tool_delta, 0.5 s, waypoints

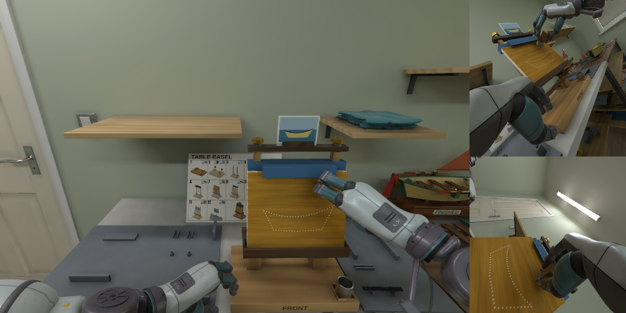R 219 253 441, -15 25 96, -69 -72 8, 18, tips 21 39 153, 33 77 154, 10 78 154. L -34 497 371, 37 85 38, -60 53 -60, 38, tips 22 -29 154, 34 -87 155, 9 -87 155. Base. Head 0 20. Camera 1389, 0 34 94, 100 0 0

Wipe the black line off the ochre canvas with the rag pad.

R504500477500500500485t504531488i497483494m498483492 L500500500500500500499t500500500i500501500m500500500 E499500
